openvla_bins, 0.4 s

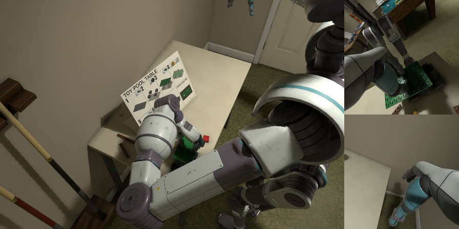R 387 -599 1401, 0 61 80, -77 -51 39, 119, tips 21 -14 152, 30 130 154, 6 130 155. L 75 148 1169, 0 59 81, -91 -33 24, 34, tips 22 -31 153, 30 -83 155, 6 -88 154. Camera 1866, 0 -61 -80

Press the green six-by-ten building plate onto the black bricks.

128 128 128 128 128 128 255 128 128 128 128 128 128 128 128 128 118 150 111 128 126 126 42 128 128 128 128 128 128 128 128 128
